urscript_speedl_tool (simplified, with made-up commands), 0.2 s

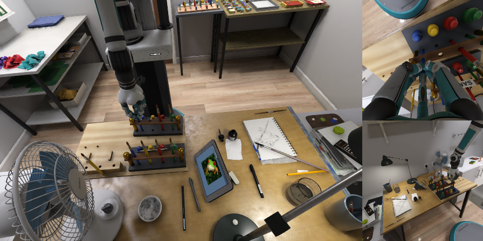R -235 527 497, -5 100 -8, 26 -7 -96, 4, tips 0 -8 146, 9 -2 147, 6 9 146, -6 9 146, -9 -2 147. Base. Camera 668, -5 76 65, 100 7 0

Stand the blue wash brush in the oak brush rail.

speedl(in_tool([-0.002, 0.004, -0.010, 0.00, 0.00, 0.00]), a=5)
rq_move(232)
set_thumb([0.000, 0.000, 0.000])
set_index([0.000, 0.000, 0.000])
set_middle([0.000, 0.000, 0.000])
set_ring([0.000, 0.000, 0.000])
set_little([0.000, 0.000, 0.000])
set_base([0.000, 0.000, 0.00])
